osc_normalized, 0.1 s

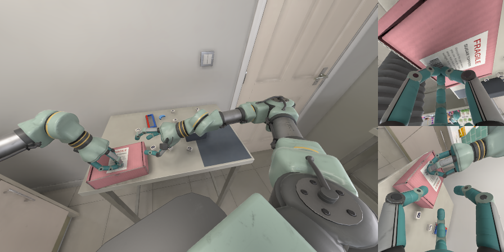R 465 -74 1027, 47 78 -41, 79 -16 59, 60, tips 0 -38 147, 33 19 147, -33 19 146. L 492 56 943, -15 -31 -94, 97 -24 -7, 2, tips 0 8 145, 6 -6 146, -9 -5 146. Base. Camera 96 -46 1405, 63 -39 -66, -53 -85 0

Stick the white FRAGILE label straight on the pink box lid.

[0.002, 0.000, -0.001, 0.000, 0.000, 0.000, 0.16, 0.000, 0.000, 0.000, 0.000, 0.000, 0.000, 0.000, 0.000, 0.000, 0.002, 0.014, 0.062, 0.000, 0.000, 0.000, 0.71, 0.000, 0.063, 0.006, 0.056, -0.031, 0.000, -0.044, -0.025, 0.000, 0.000, 0.000, 0.000]
